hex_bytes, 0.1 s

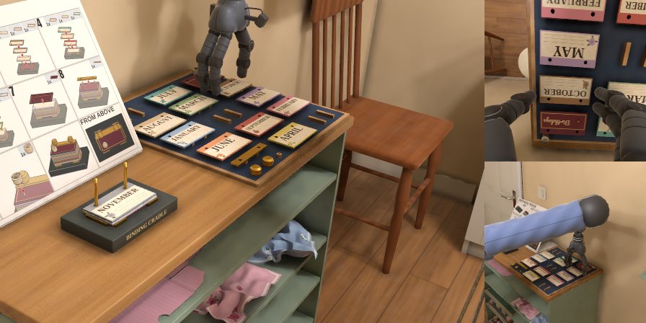R 3 505 1365, 0 100 0, -53 0 -85, 105, tips 0 -65 177, 15 63 178, -15 63 178. Camera 1346, 3 46 89, 100 -7 0

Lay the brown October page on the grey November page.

7FE7FE8278008008004DF800800800800800800800800800
